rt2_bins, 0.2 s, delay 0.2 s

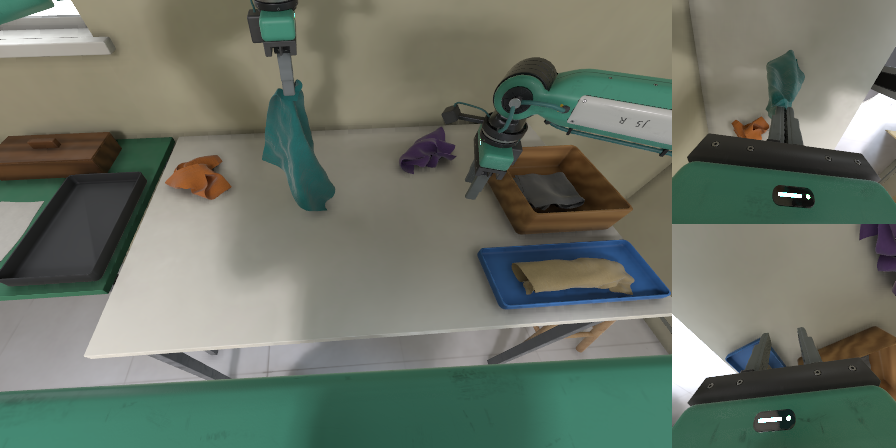R 539 -315 144, 0 0 -100, 95 -31 0, 40. L 638 56 316, 0 -1 -100, -100 -5 0, 2. Head -3 53. Camera 130 -5 572, 60 -3 -80, -5 -100 0

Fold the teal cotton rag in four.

0 127 134 128 129 128 136 162 125 126 137 128 128 125 248 128 128
